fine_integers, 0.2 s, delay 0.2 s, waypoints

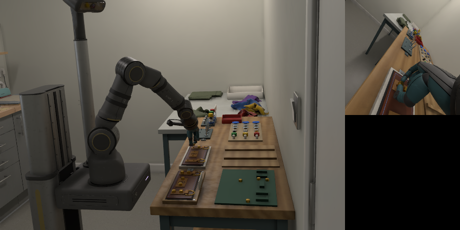R 336 347 29, 0 0 -100, 25 97 0, 3, tips 15 27 90, 15 49 92, 6 37 57. Base. Camera 585 -1309 546, -19 96 -22, 98 19 -6
33639,34672,2922,4034,31143,55,298,1498,2722,8976,1515,4902,9191,567,3659,5707,0,0,0

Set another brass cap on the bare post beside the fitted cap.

33639,34672,2322,3948,31137,45,42,1440,3007,8898,1518,4664,9090,561,3660,5751,-4,3,-1
